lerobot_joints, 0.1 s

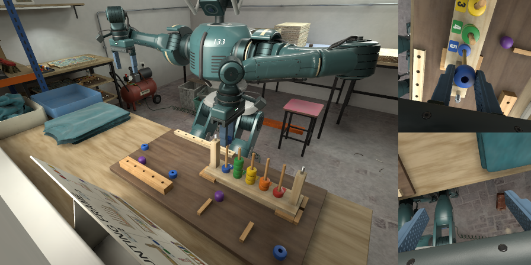R joints 121 82 -90 131 -66 110 -127, 286 -321 281, 0 0 -100, 0 -100 0, 110. L joints 111 65 -108 124 -82 86 -32, 370 259 168, 0 0 -100, 100 0 0, 28. Torso joints 333. Base. Camera 848 534 530, -66 -53 -52, -61 79 -3
{"right_j1.pos": 120.5, "right_j2.pos": 82.0, "right_j3.pos": -89.5, "right_j4.pos": 130.8, "right_j5.pos": -65.7, "right_j6.pos": 109.9, "right_j7.pos": -126.8, "right_grip.pos": 100, "left_j1.pos": 111.1, "left_j2.pos": 64.5, "left_j3.pos": -108.4, "left_j4.pos": 123.6, "left_j5.pos": -81.9, "left_j6.pos": 85.7, "left_j7.pos": -32.4, "left_grip.pos": 26, "t1.pos": 332.7, "forward.pos": 0.0, "left.pos": 0.0, "turn_left.pos": 0.0}

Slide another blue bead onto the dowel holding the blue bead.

{"right_j1.pos": 120.5, "right_j2.pos": 82.0, "right_j3.pos": -89.5, "right_j4.pos": 130.8, "right_j5.pos": -65.7, "right_j6.pos": 109.9, "right_j7.pos": -126.9, "right_grip.pos": 100, "left_j1.pos": 109.3, "left_j2.pos": 64.7, "left_j3.pos": -109.2, "left_j4.pos": 124.0, "left_j5.pos": -84.0, "left_j6.pos": 83.8, "left_j7.pos": -32.2, "left_grip.pos": 21, "t1.pos": 332.7, "forward.pos": 0.0, "left.pos": 0.0, "turn_left.pos": 0.0}
